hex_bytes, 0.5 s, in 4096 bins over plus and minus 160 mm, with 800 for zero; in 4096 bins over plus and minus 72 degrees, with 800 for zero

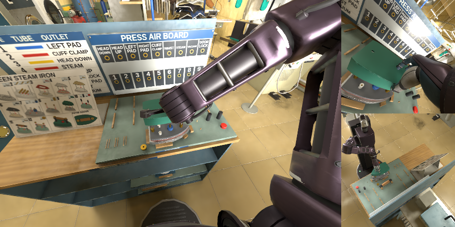R 0 315 299, -1 98 17, -1 -17 98, 68, tips 7 18 106, 18 70 106, 3 127 88, -11 92 102, -31 101 74. Base. Head -6 47. Camera 521, 0 73 68, 100 0 0

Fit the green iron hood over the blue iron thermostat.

7FC7AE9687FA80580056080C80080A800800800800800800800800800800800800800800800800800
